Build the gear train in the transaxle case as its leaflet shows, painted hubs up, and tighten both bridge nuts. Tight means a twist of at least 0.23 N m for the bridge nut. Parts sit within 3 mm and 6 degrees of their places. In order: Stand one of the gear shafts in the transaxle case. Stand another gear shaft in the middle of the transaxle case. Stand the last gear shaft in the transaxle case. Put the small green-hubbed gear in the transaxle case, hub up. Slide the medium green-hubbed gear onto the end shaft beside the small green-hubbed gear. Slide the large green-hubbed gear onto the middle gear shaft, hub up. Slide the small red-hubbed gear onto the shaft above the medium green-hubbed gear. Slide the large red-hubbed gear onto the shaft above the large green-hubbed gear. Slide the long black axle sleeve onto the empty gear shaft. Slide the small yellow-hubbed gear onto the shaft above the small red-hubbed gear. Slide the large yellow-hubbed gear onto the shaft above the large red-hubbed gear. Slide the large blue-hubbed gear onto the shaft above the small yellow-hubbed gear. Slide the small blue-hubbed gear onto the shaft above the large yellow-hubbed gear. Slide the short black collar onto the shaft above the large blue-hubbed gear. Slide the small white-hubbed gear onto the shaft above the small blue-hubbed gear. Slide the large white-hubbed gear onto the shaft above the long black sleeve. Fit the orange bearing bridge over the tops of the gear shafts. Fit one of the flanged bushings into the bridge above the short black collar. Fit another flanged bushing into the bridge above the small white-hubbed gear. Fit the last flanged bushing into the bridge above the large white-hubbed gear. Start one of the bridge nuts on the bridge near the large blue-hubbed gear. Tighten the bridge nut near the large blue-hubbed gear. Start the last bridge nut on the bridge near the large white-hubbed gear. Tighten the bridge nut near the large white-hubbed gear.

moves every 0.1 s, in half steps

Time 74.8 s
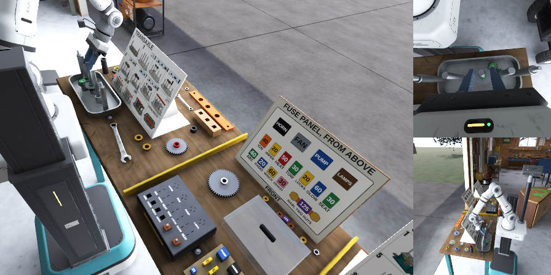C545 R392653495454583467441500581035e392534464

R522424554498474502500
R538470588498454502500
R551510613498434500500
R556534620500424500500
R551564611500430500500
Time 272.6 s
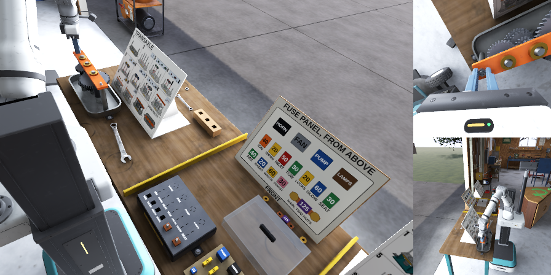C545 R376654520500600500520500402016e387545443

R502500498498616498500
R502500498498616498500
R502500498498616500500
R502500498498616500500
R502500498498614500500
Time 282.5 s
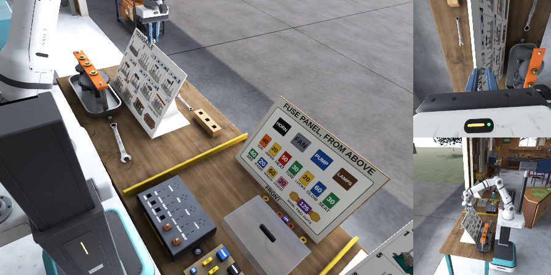C545 R461620495500600500427500432016e419532418

R438522455500404500500
R436526455500404500500
R436528453500404500500
R434528453500404500500
R432528452500404500500
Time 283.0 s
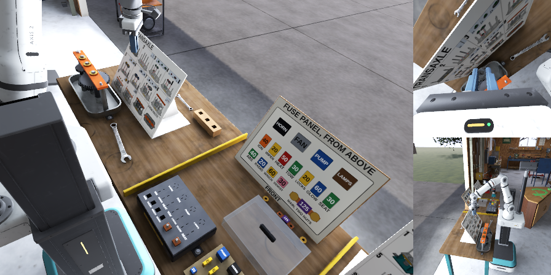C545 R445627484500600500502500400016e411526408

R430530450500404500500
R425532446500404502500
R421536443498406502500
R414540437500410500500
R414544439500420500500
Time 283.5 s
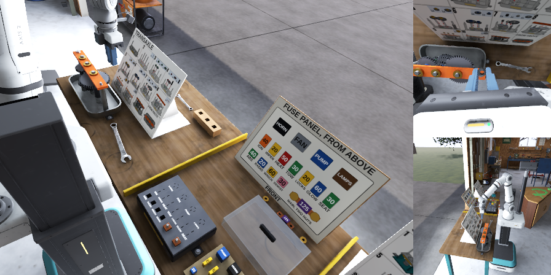C545 R425636470501600500575499434016e403523398

R436548453500446502500
R465546474500472502500
R487532491
R496512498500498500500
hold
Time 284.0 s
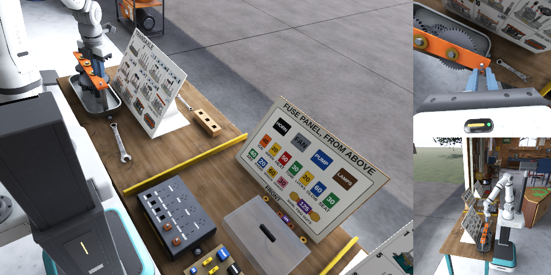C545 R416644464500600500590500456016e401523397

hold
hold
hold
hold
R500504500
R500510500
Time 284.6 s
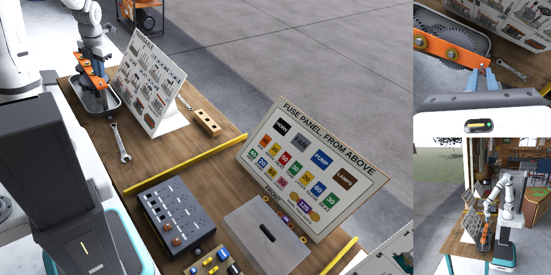C545 R416645464500600500590500456016e401523398

R500514500
R500512500
R500512500
R498512498
R498512498
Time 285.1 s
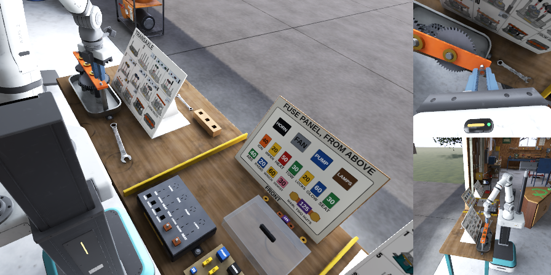C545 R415648464500600500590500456016e402523400

R500512500
R500512500
R500512500
R500510500
R500510500
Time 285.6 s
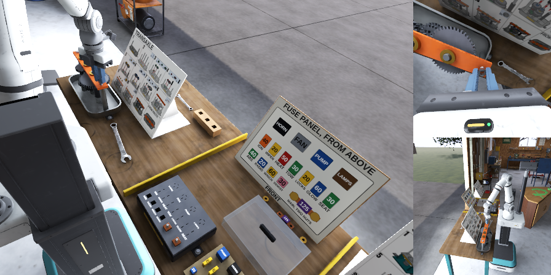C545 R415651464500600500590500456016e402524403

R500512500
R500510500
R500506500
R500500500
hold
hold
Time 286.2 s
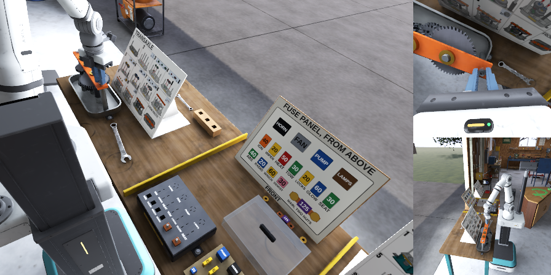C545 R415652464500600500590500456016e403524404

hold
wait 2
R500500500498546500500
R500500500498592500500
R500500500500616500500
R500500500500618500500
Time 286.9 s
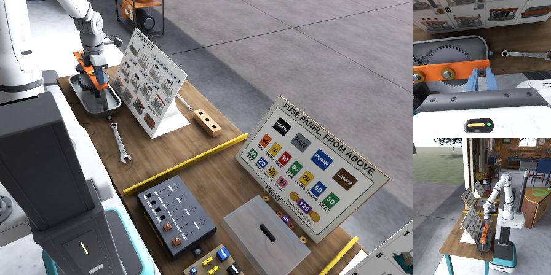C545 R415652464500600500548500413016e403524404

R500500500500618500500
R500500500500618500500
R502500500500618500500
R502500500500620500500
R502500500500620500500
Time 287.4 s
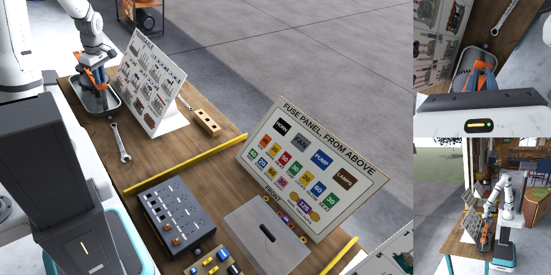C545 R415652464500600500449500414016e403524404

R502500500500618500500
R502500500500618500500
R502500500500618500500
R502500500500620500500
R500500500500620500500
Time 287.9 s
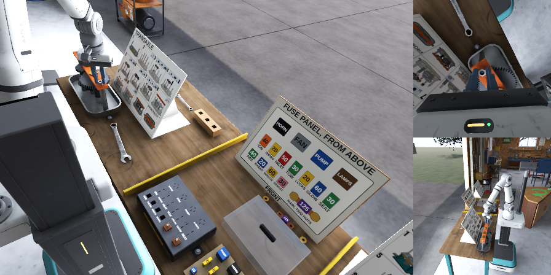C545 R415652464500600501401500490016e403524404

R500500500500618500500
R500500500500618500500
R500500500500620500500
R500500500500620500500
R500500500500618500500
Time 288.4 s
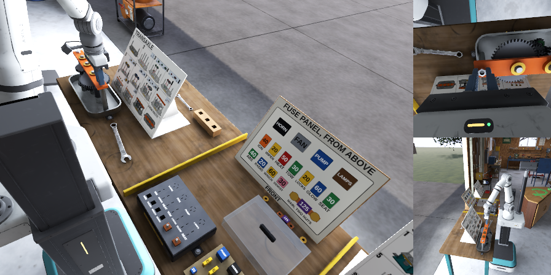C545 R415653464501600500449500586016e403524404

R500500500500618500500
R500500500500618500500
R500500500500618500500
R500500500500620500500
R500500500500620500500
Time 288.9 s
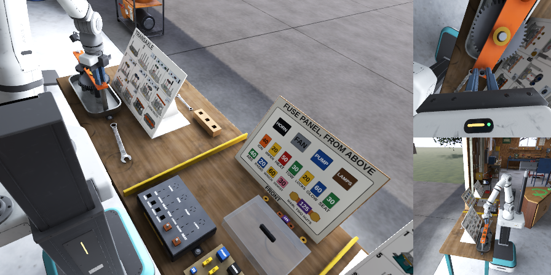C545 R415653464501600500549500587016e403524404

R500500500500618500500
R500500500500618500500
R500500500500620500500
R500500500500612500500
R500500500500572500500
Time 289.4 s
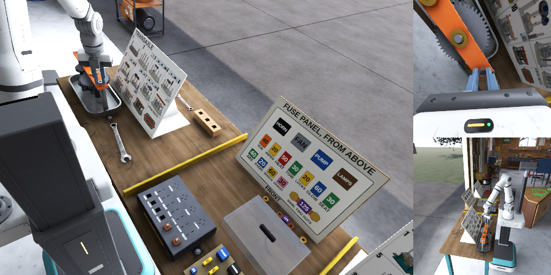C545 R415653464500600499600500507016e403524404

R500500500500530500500
hold
hold
R500500500500500500511
hold
hold
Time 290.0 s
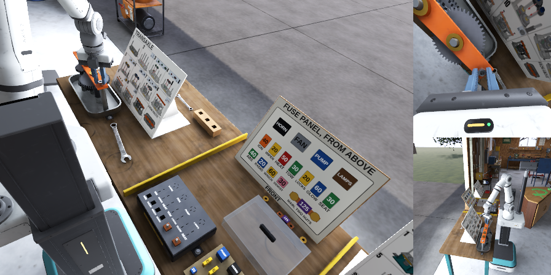C545 R415653464500600499600500501018e403524404

hold
R500500500500492500500
R500500500500456500500
R502500500500414500500
R502498500500390500500
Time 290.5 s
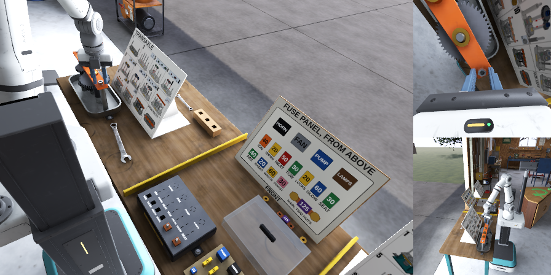C545 R415653464501600499595500530027e403524404

R500498500500386500500
R500500500500384500500
R500500500500384500500
R500500500500384500500
R500500500500386500500
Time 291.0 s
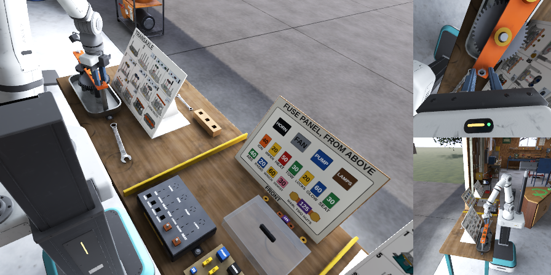C545 R416653464501600500526500597027e403524404

R500500500500386500500
R500500500500384500500
R500500500500384500500
R500500500500384500500
R500500500500386500500
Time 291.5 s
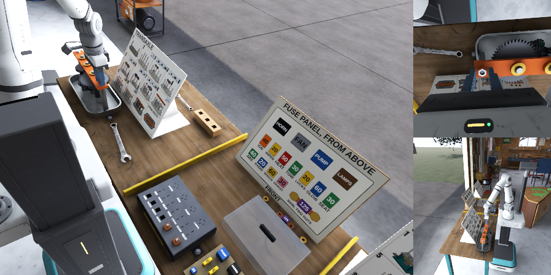C545 R415653464501600501432500573027e403524404

R500500500500386500500
R500500500500386500500
R502500500500384500500
R502500500500384500500
R500500500500384500500
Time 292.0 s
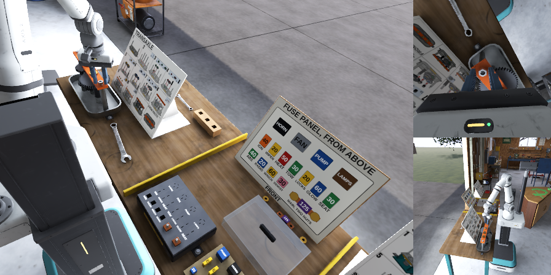C545 R416653464500600501402500482027e403524404

R500498500500384498500
R500498500500384498500
R500500500500386500500
R500500498500386500500
R500500500500386500500
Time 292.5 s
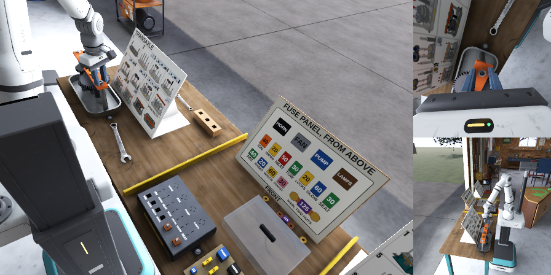C545 R416653464500600500462500407027e403524404

R500500500500384500500
R500500500500384500500
R502500500500392500486
R500498498500430500500
R500500500500478500500
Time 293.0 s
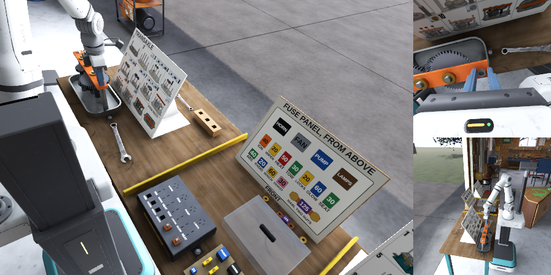C545 R416653464500600500549500413019e403524404

R500500498500540500500
R502500498500588500500
R500500498500612500500
R500500498500616500496
R500500498500616500500
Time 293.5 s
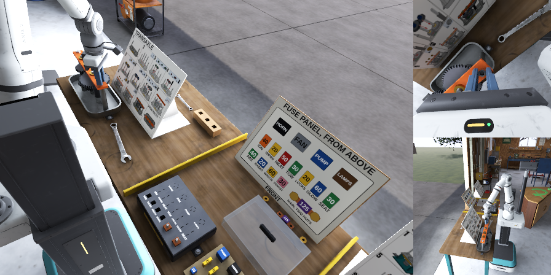C545 R416653464500600501484501401017e403524404

R500500500500616500500
R500500500500616500500
R500500500500616500500
R502500500500614500500
R502500500500614500500
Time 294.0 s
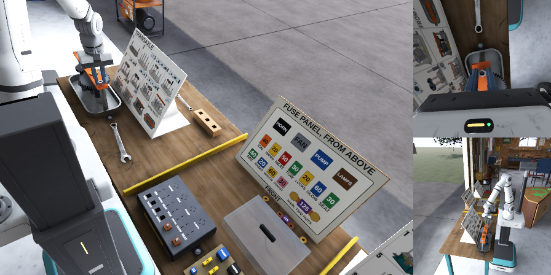C545 R415653464500600501408501460016e403524404

R502500500500616500500
R502500502500616500500
R502500502500616500500
R504500502500616500500
R504500502502616500500
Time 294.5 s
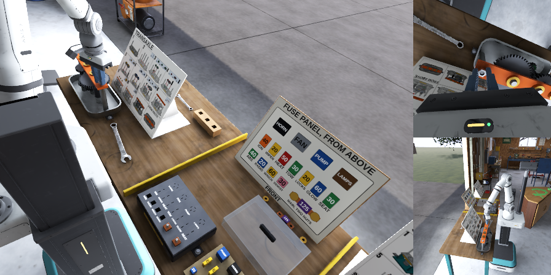C545 R415653464501600500418500557016e403524404

R504500500502614500500
R504500500500614500500
R504500500500616500500
R506500499500616498500
R506500499500616498500
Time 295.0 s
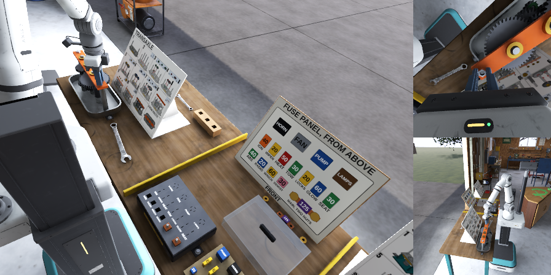C545 R415653464501600500504500600016e403524404

R506500497500614500500
R506500497500614500500
R506500497500616498500
R504500498498616498500
R504500498498616500500
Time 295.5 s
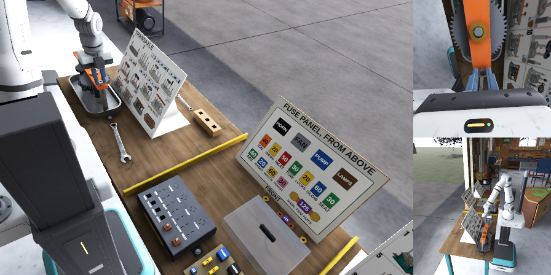C545 R415653464501600500586499550016e403524404

R504500496500608500510
R504500496500570500500
hold
hold
R500500502498500498500
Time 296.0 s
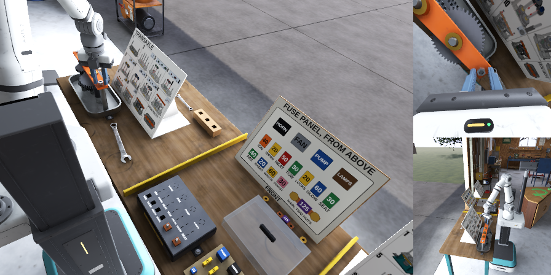C545 R416653463500600500600500501026e403524404

hold
R500500500500500500500
hold
hold
hold
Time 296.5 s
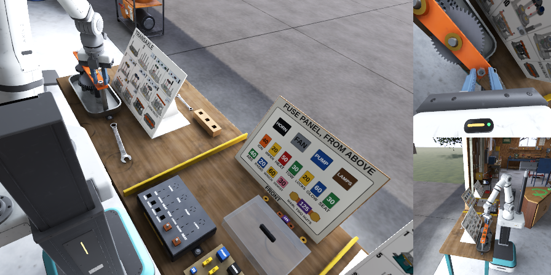C545 R416653463501600500600499501026e403524404

R500500500500456500500
R500500500500410500500
R500500500500386500500
R500500500500386500500
R500498500500386500500
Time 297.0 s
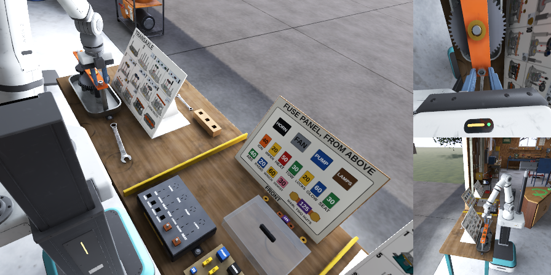C545 R416653464501600500576499565026e403524404

R500498500500384500500
R500500500500384500500
R500500500500384500500
R500500500500386500500
R500500500500386500500
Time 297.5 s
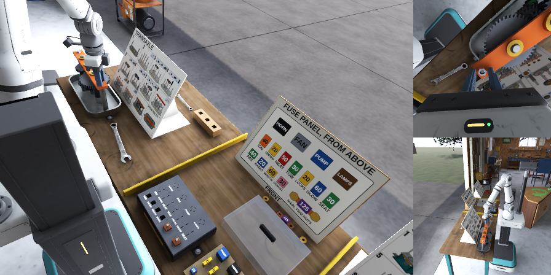C545 R416653464501600501486500599026e403524404

R500500500500384500500
R500500500500384500500
R500500500500384500500
R500500500500386500500
R500500500500386498500
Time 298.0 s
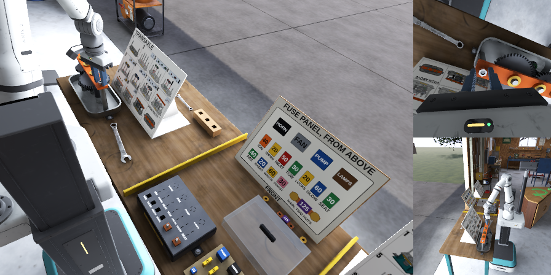C545 R416653464500600501409500541026e403524404

R500500500500384498500
R500500500500384500500
R500500500498384500500
R500500500500386500500
R500500500500386500500
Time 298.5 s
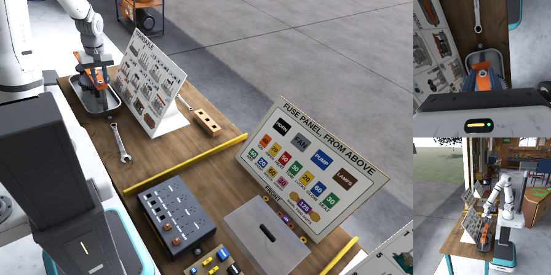C545 R416653464500600500417500445026e403524404

R500498500500386500500
R500498500500384500500
R500500500500384500500
R500500500500384500500
R500500500500384500500
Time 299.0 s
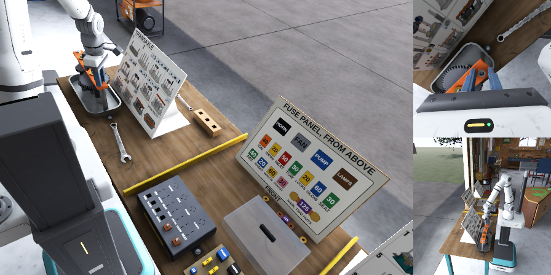C545 R416653464500600500502500400026e403524405

R500500500500392500487
R500500500500430500500
R500500500502478500500
R500498500502540500500
R502498498500588500500
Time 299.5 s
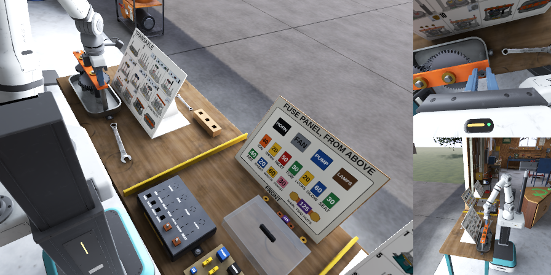C545 R416653464500600500542500409017e403524404

R500498498500612500500
R500498498500616500496
R500498498500616500500
R500498500500616500500
R500498500500616500500
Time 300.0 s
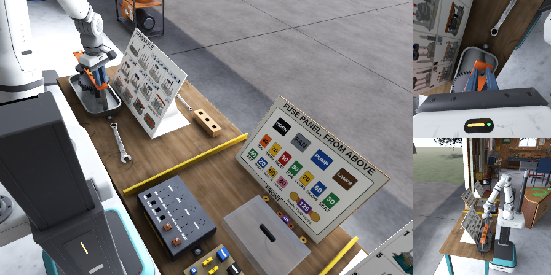C545 R416653464500600501447501415016e403524404

R500498500500616500500
R502498500500616502500
R502498500500616500500
R502498500500616500500
R502498502500614500500
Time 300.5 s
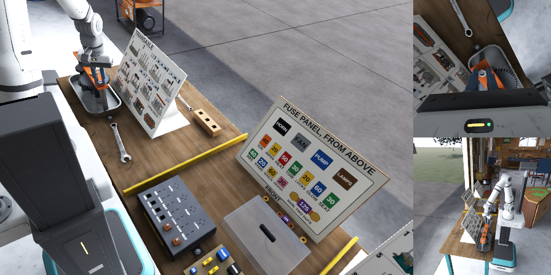C545 R415653464500600500400500500017e403524404

R502500502500614500500
R504500502500616500500
R504500502500616500500
R504500500500616498500
R504500500500614498500
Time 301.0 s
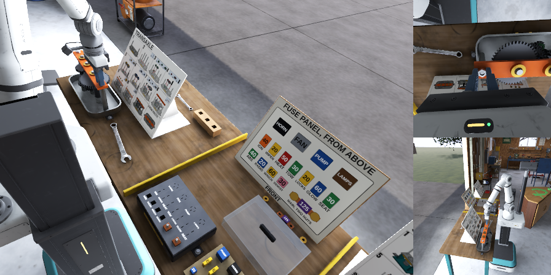C545 R415653464500600500446500584017e403524405

R504500500500614498500
R506500499500616500500
R506500499500616498500
R506500497500616498500
R506500497500614498500
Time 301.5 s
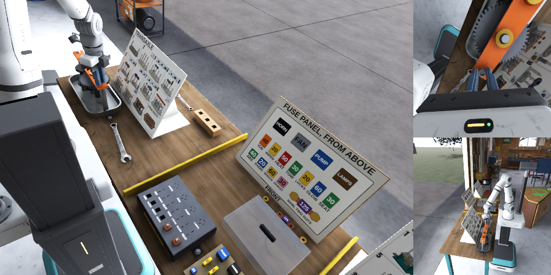C545 R415653464500600500543500590017e403524405

R506500497500616498500
R504500498500616498500
R504500498500616498500
R504500498500608500510
R504500496500570500500
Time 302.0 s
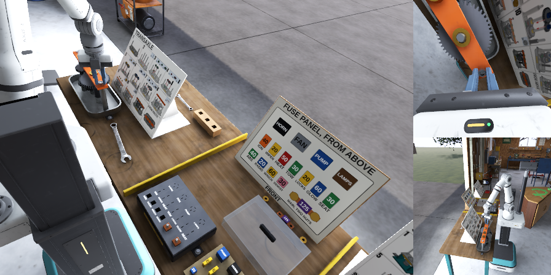C545 R415653464500600500599500514016e403524405

hold
R502498498500504498500
hold
hold
hold
hold
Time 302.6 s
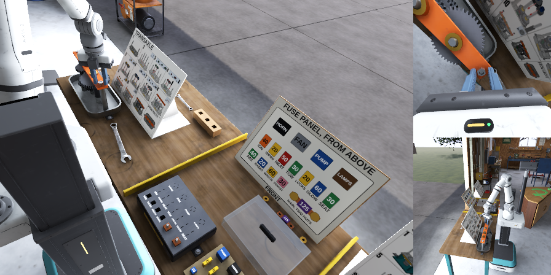C545 R416653464501600500600499501026e403524404

hold
R500500500498456500500
R500500500498410500500
R500500500500386500500
R500500500500386500500
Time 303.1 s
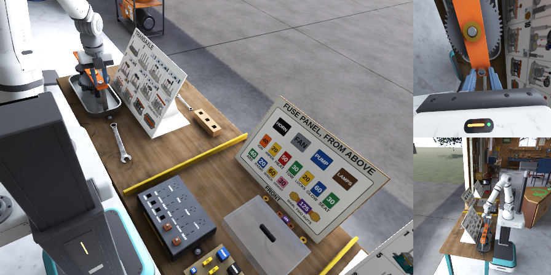C545 R416653464501600500582499557026e403524405

R500500500500386500500
R500500500500384500500
R500500500500384500500
R502498500500384500500
R500500500500384500500
